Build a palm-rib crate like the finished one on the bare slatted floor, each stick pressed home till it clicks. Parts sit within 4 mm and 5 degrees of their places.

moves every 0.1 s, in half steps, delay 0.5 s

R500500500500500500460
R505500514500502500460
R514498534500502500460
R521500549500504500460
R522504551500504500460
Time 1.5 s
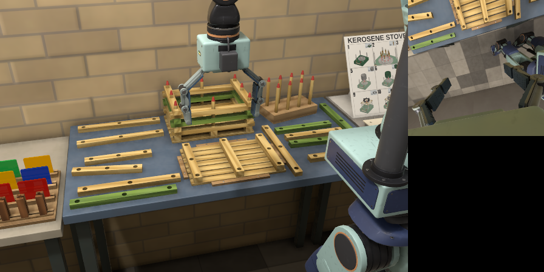C530 R505603449501600499597499523138e582493454

R520508550500502500460
R518508550500504500460
R519508548500504498460
R519508546500504498470
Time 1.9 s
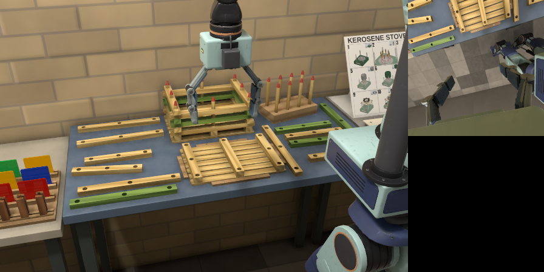C530 R507603454501600499598500522115e584493455

R519508548
R519508548502504500500
R519510546
R517510546500504500500
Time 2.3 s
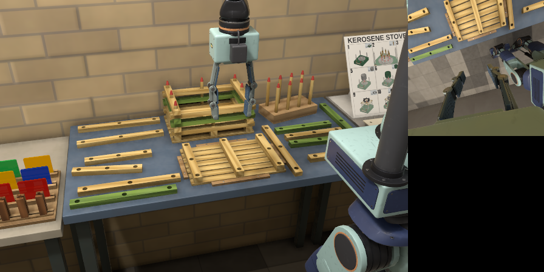C530 R511605465500600499598500519057e587492456

R519508548
R519510548500504500500
R519510546
R519510548502504499500
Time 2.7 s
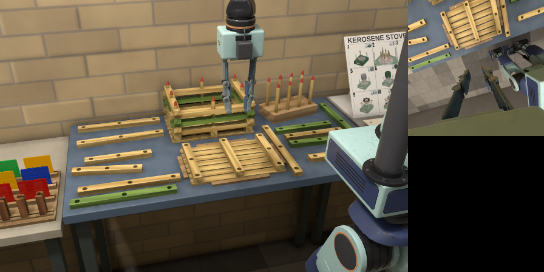C530 R516606475501600499599499516034e589492458

R519510548
R519510548500502500500
R519510546500504500500
R519510546
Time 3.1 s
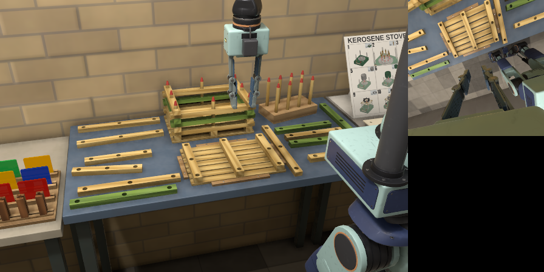C530 R520609486500600499599500513034e589492460

R517510548502504500500
R519510548
R519510548500504500500
R519510546
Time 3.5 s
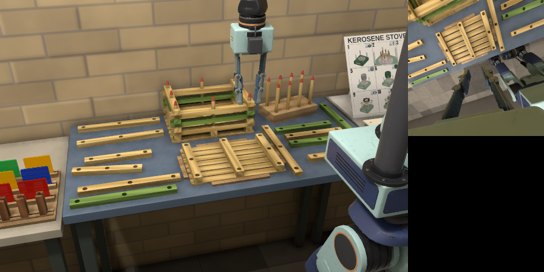C530 R524611496501600499599499511034e589492463

R519510546500504498500
R519510546
R519510548502504500500
R519510548502504500500
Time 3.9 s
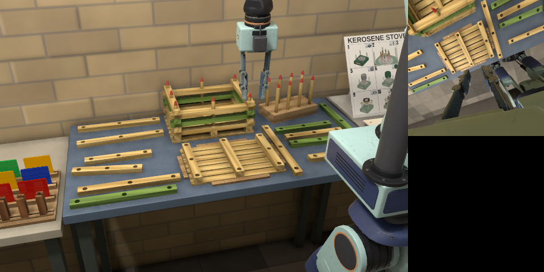C530 R528613506500600499600500509034e588493466

R519510546500504500500
R517512546500504500500
R519510548
R521510549500504500500
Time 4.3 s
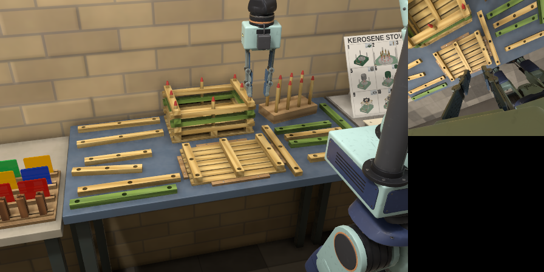C530 R532615517501600499600499506034e586494470

R519510548
R519512546502504500500
R517510546502504500500
R517510546
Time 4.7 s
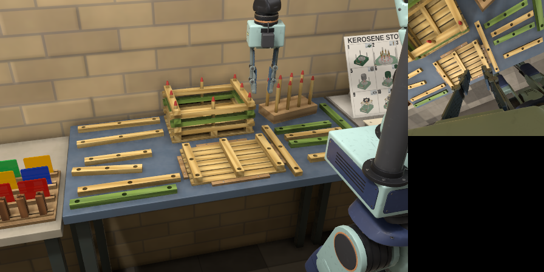C530 R537618527501600499600499503034e585496475

R519512548500504500500
R519512546
R519510546502504500500
R519510546
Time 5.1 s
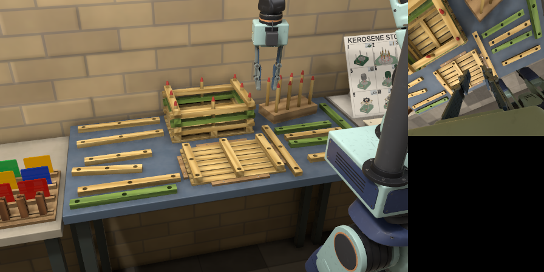C530 R541620538500600499600500500034e584498481

R519512546500504500500
R519512548
R519512548500504498500
R519510546
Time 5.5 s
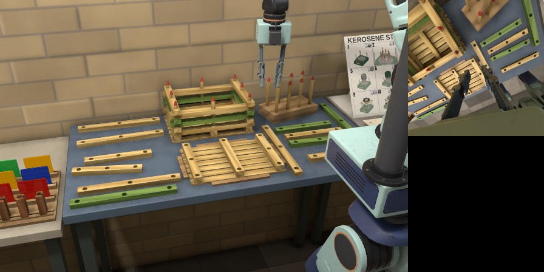C530 R545623548500600499600500498034e583501487

R519512546502502500500
R519512546502504500500
R519512546
R517512546500504500500
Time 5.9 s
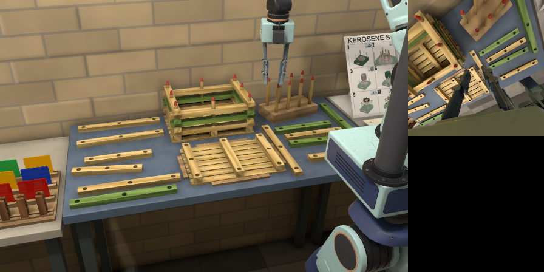C530 R550625559501600499600499495034e582505494

R519514546
R519514548502504500500
R518514544502504500500
R515516539
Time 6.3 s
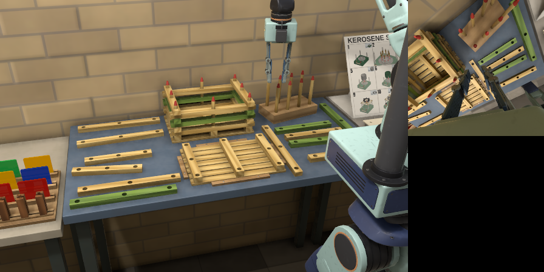C530 R554628569501600499600499492034e582509500

R512514528500502500500
hold
hold
hold
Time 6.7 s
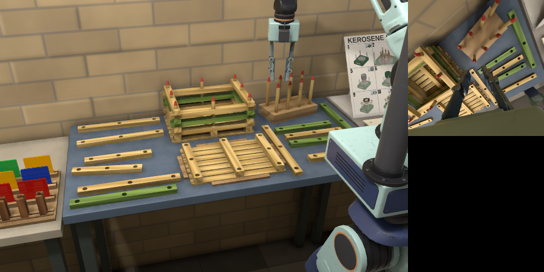C530 R558631579501600499599499489034e583515508

hold
R500502500
R494516499
R488532499501500502500
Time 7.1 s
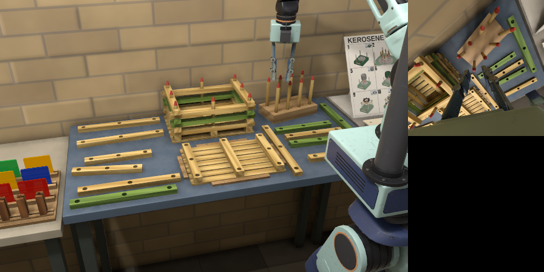C530 R560633584501600499599499488034e583519512

R490550500
R498560500
R500558500
R500546500
R500526500
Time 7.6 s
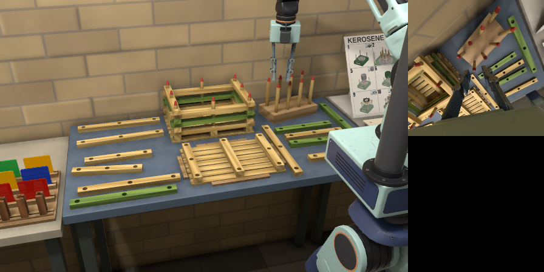C530 R560634583501600499599499488034e582519512

hold
hold
hold
R500500500500500500466
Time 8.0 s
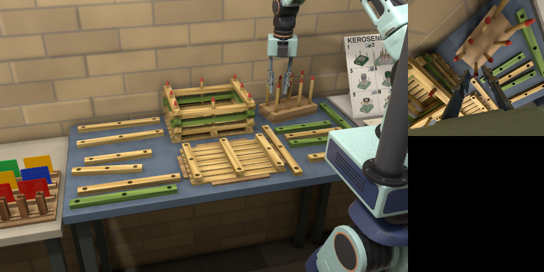C530 R558646583500600500599500488034e581524516

hold
hold
hold
hold
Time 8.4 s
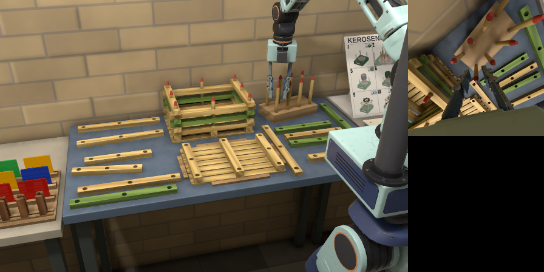C530 R558649583500600500599500488034e580526517

hold
hold
hold
R500480500
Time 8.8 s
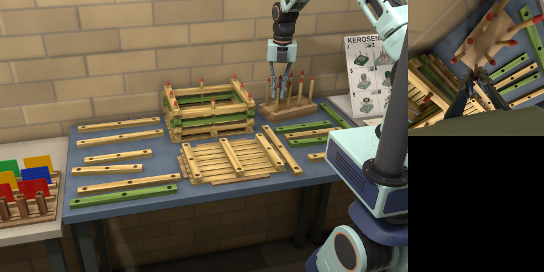C530 R558649583500600500599500488011e580526517

R500460500
R500446498
R500440498
R497424495
R491410487
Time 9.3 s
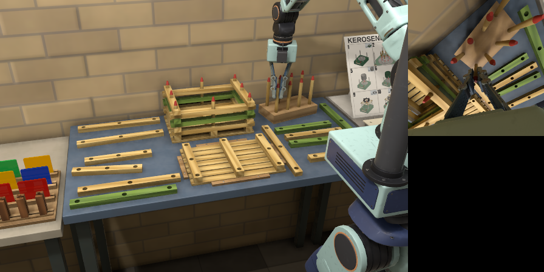C530 R558649583500600500599500488010e580526517

R475412467
R458426444
R446448427
R440466417
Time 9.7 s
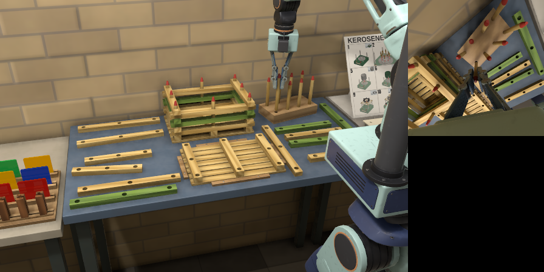C530 R558638583500600500599500488010e582520513

R437482414
R437490414
R436498412
R436504412
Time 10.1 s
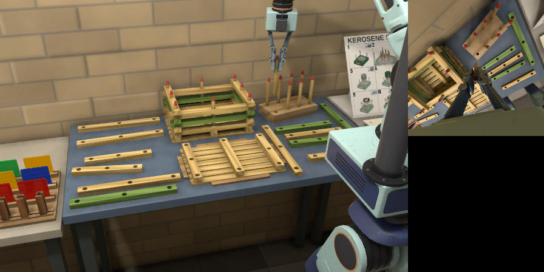C530 R553620576499600500599501488010e583511503

R435508414
R435510414
R437514414
R438516412
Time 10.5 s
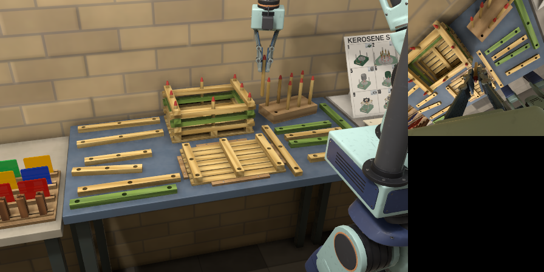C530 R539615558500600500599500488010e580504491

R438518412
R435520414
R437522414
R437524414
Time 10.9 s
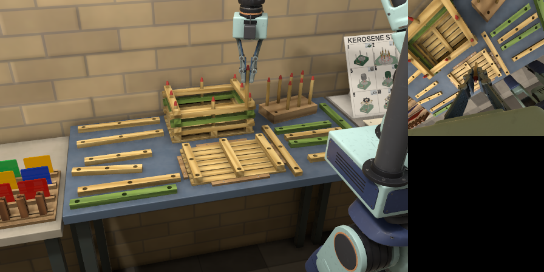C530 R525616538500600500599500488010e577502483

R438528417
R440536417
R445546422
R451554432498500501500
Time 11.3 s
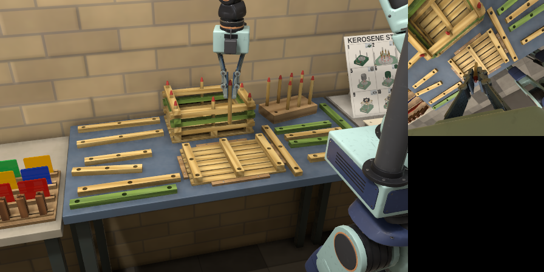C530 R511620519500600500599500488010e571502477

R466554454
R482548475
R494528490
R499508498
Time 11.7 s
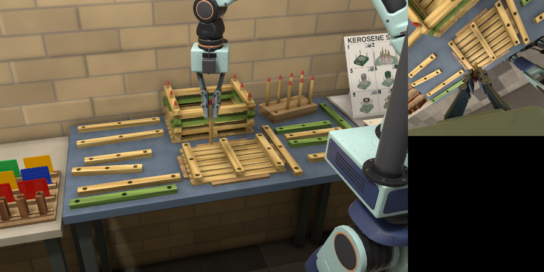C530 R497627500501600500599499488010e562505472

hold
hold
hold
R500510500
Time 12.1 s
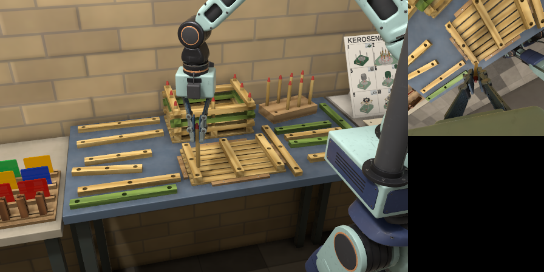C530 R490638490501600499599499488010e553512470

R500520500502498500500
R500524500
R502524500502500500500
R500524500
R500526500
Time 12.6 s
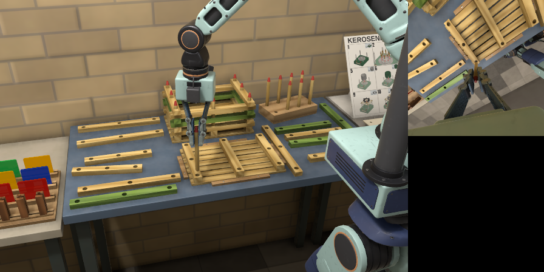C530 R489639489500600499599500488010e553512470

R500528500
R500526500
R502522499
hold
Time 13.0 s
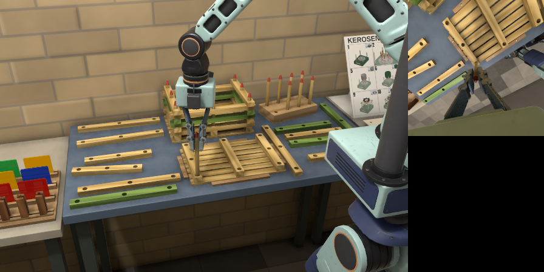C530 R490644489500600500599500489010e551514470

R500508500
R500504500
hold
hold
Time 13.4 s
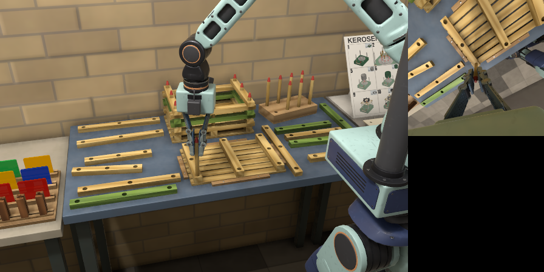C530 R490648489500600501599500489011e549516470

hold
R500504500500500500523
hold
hold
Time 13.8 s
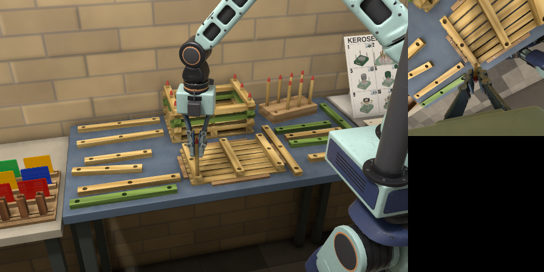C530 R490649489500600501599500489011e549516470

hold
hold
hold
R500486500
R500462500
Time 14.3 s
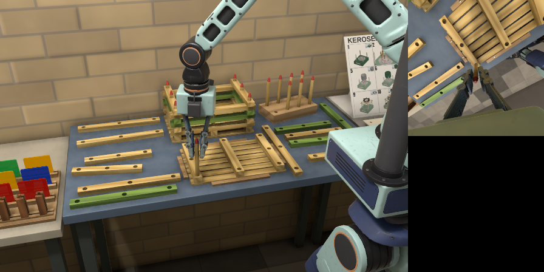C530 R490649489500600501599500488022e548516470

R502434500
R501412504
R514416526
R534440560
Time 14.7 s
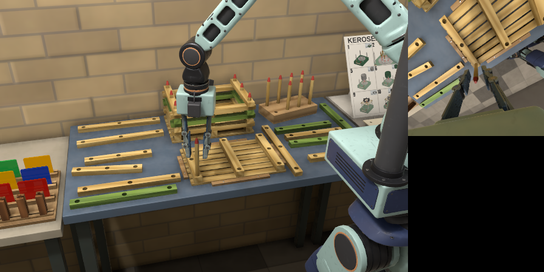C530 R490649489500600501599500489034e548516470

R549468584499500498500
R553484594
R553492594
R555496594
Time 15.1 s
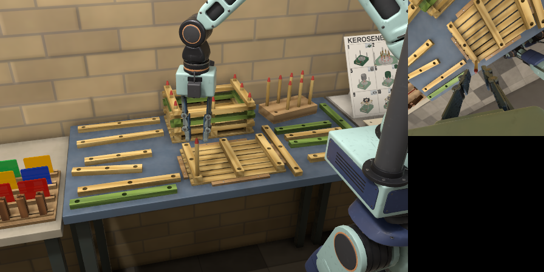C530 R490633490499600501599501489034e555510468

R555500594
R553502594
R553504594
R553504592
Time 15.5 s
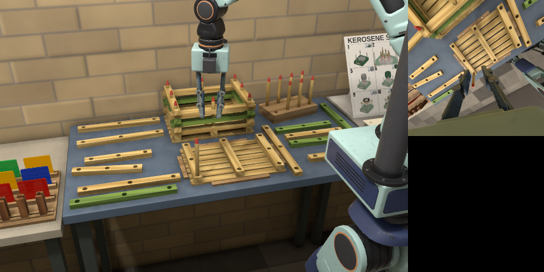C530 R500626508500600500599500489034e563506474

R553504592
R555504594
R555506594
R553506594
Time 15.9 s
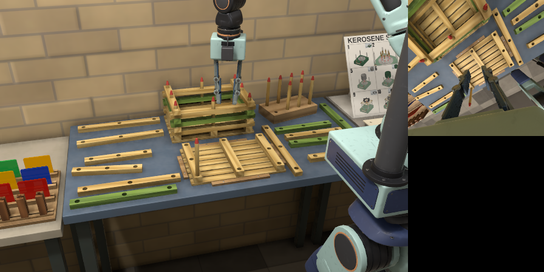C530 R512626529500600500599500489034e568506482

R551506591
R553506592
R555508594
R553508594
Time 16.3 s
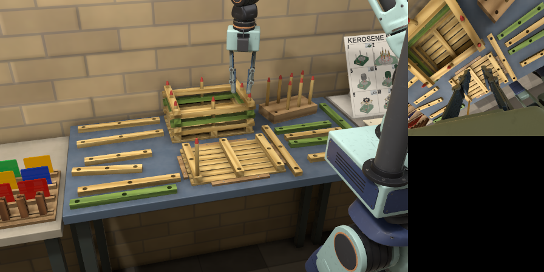C530 R525627550500600500599500489034e571509492

R553510592
R554510590
R546512580
R536514563
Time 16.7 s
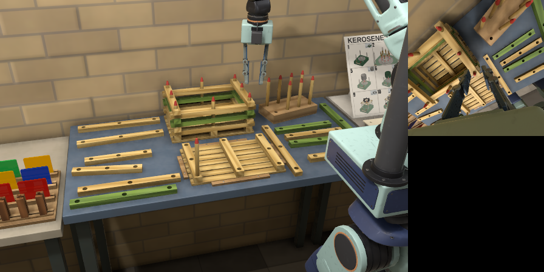C530 R536629570500600499599500489034e575514503

R522510536
R509504515
R500500502
hold
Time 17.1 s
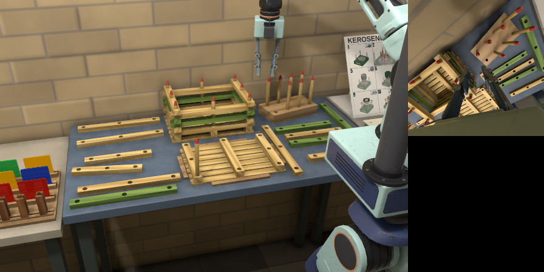C530 R548631590500600499599500489034e579524515

hold
hold
R498518500498502500500
R496538499
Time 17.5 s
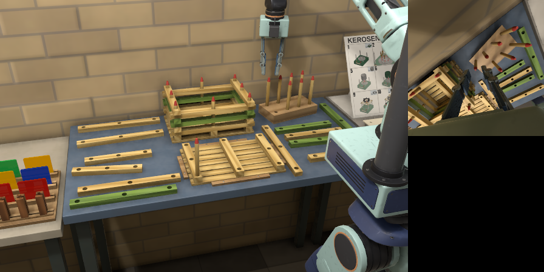C530 R552633597500600500599500489034e581530521

R498554500
R500560500
R500558500
R500548500
R500526500
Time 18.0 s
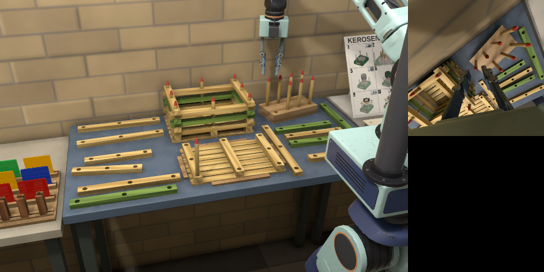C530 R552634597500600500599500488034e580531521

hold
hold
hold
hold
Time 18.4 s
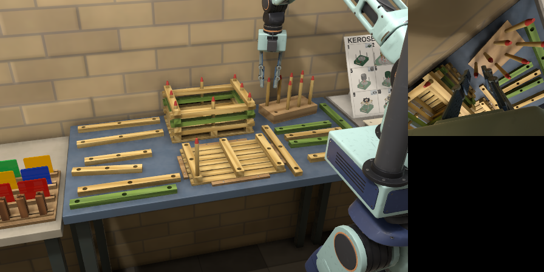C530 R552646597500600499599500488034e579537524

R498500500500500500466
hold
R500500500
hold
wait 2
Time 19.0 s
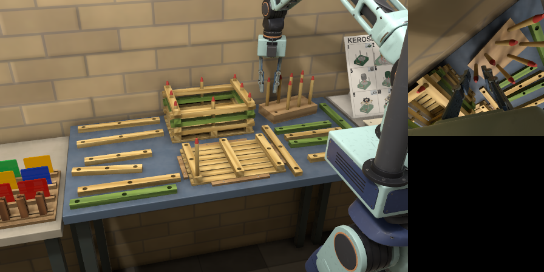C530 R552650597500600499599500488034e579538525

hold
hold
hold
hold
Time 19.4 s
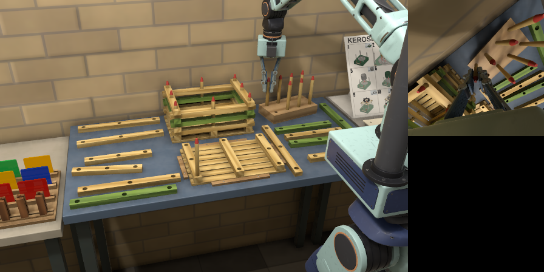C530 R551650597500600499599500488011e579538525

R500480500
R500460500
R500446500
R500440500
R499422498
R496406493500500498500
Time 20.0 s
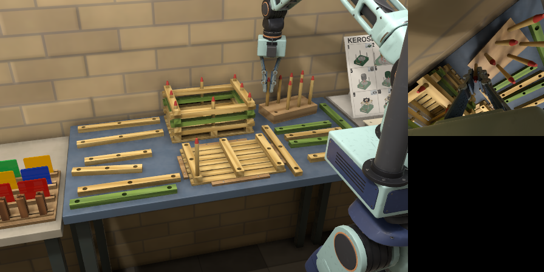C530 R552650597500600499599500488010e579538525

R484398480
R472404462
R460426445
R447444431
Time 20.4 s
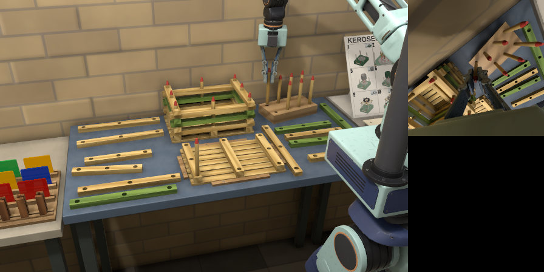C530 R551640597500600499599500488010e580533522

R439464421
R437482416
R435496416
R433504415
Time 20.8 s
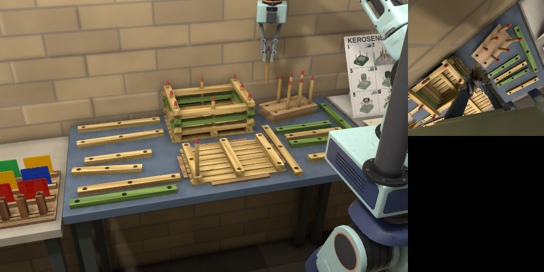C530 R548617592500600500599500488010e580522514

R433512415
R433518413
R433524413
R437524416
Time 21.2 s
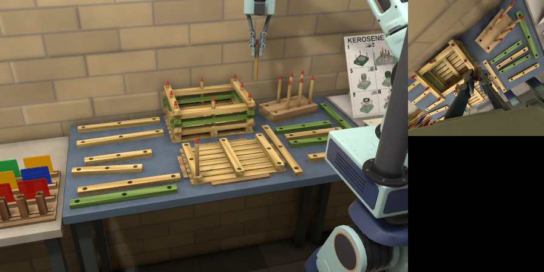C530 R535609575501600500599499488010e577513503

R436526418
R435530416
R436532418
R436534418500498502500
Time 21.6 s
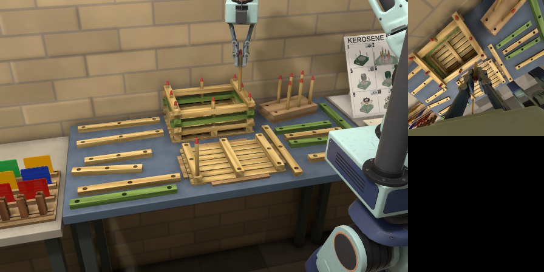C530 R520611556501600500599499488010e572509493

R438540418
R441546421
R444554426
R450560436
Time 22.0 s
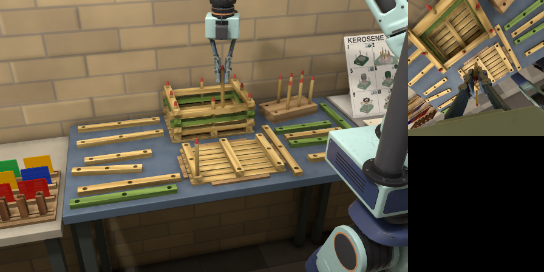C530 R506617538501600500599499488010e566509487

R465558458
R483550477
R496528493
hold
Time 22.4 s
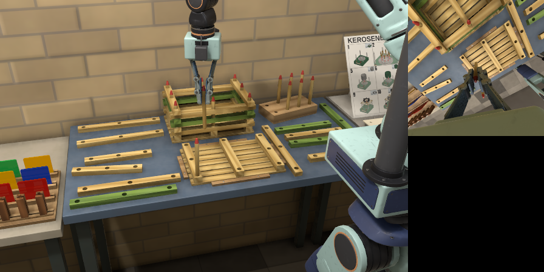C530 R492626520501600500599499489010e558512481

hold
hold
hold
R500510500
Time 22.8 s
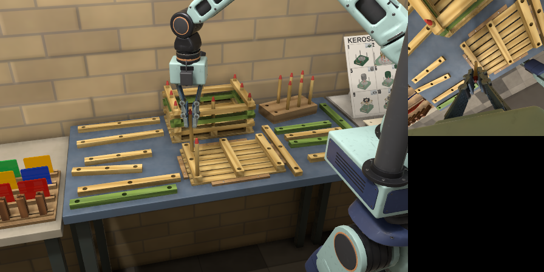C530 R484638510501600500599499489010e550519479

R500520500498502501500
R500524500
R500524500
R500526498
